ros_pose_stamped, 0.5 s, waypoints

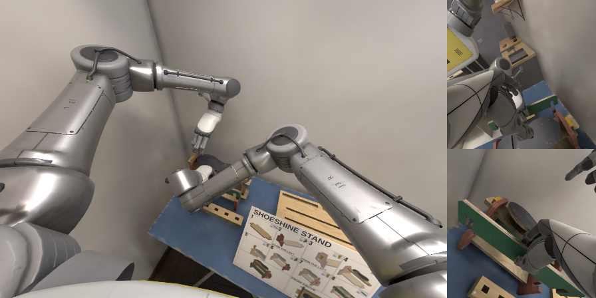R 500 175 186, 8 -14 -99, 98 -17 11, 4, tips 17 39 133, 25 59 135, 6 59 135, -11 58 131. L 577 204 369, 3 16 -99, 98 -19 0, 83, tips 11 -1 134, 25 -101 135, 6 -101 135, -11 -101 132. Base. Camera 137 20 804, 69 14 -71, 20 -98 0
right_pose: {position: {x: 0.4996, y: 0.1750, z: 0.1864}, orientation: {x: 0.764, y: 0.640, z: -0.013, w: 0.081}}
right_gripper: {position: 0.0038}
right_thumb: {thumb_x: 0.0168, thumb_y: 0.0394, thumb_z: 0.1335}
right_index: {index_x: 0.0245, index_y: 0.0594, index_z: 0.1350}
right_middle: {middle_x: 0.0062, middle_y: 0.0594, middle_z: 0.1353}
right_ring: {ring_x: -0.0113, ring_y: 0.0583, ring_z: 0.1308}
left_pose: {position: {x: 0.5773, y: 0.2039, z: 0.3693}, orientation: {x: -0.769, y: -0.634, z: -0.064, w: 0.051}}
left_gripper: {position: 0.0833}
left_thumb: {thumb_x: 0.0105, thumb_y: -0.0012, thumb_z: 0.1336}
left_index: {index_x: 0.0251, index_y: -0.1007, index_z: 0.1353}
left_middle: {middle_x: 0.0063, middle_y: -0.1008, middle_z: 0.1353}
left_ring: {ring_x: -0.0113, ring_y: -0.1013, ring_z: 0.1315}
base: {forward: 0.0000, left: 0.0000, turn_left: 0.000}

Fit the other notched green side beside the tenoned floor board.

right_pose: {position: {x: 0.5106, y: 0.1748, z: 0.1782}, orientation: {x: 0.764, y: 0.640, z: -0.010, w: 0.079}}
right_gripper: {position: 0.0000}
right_thumb: {thumb_x: 0.0138, thumb_y: 0.0595, thumb_z: 0.1256}
right_index: {index_x: 0.0222, index_y: 0.0454, index_z: 0.1287}
right_middle: {middle_x: 0.0059, middle_y: 0.0555, middle_z: 0.1340}
right_ring: {ring_x: -0.0103, ring_y: 0.0553, ring_z: 0.1297}
left_pose: {position: {x: 0.5772, y: 0.2037, z: 0.3693}, orientation: {x: -0.769, y: -0.634, z: -0.064, w: 0.052}}
left_thumb: {thumb_x: 0.0103, thumb_y: -0.0017, thumb_z: 0.1343}
left_index: {index_x: 0.0249, index_y: -0.1012, index_z: 0.1353}
left_middle: {middle_x: 0.0061, middle_y: -0.1001, middle_z: 0.1352}
left_ring: {ring_x: -0.0113, ring_y: -0.1010, ring_z: 0.1315}
base: {forward: 0.0000, left: 0.0001, turn_left: 0.000}
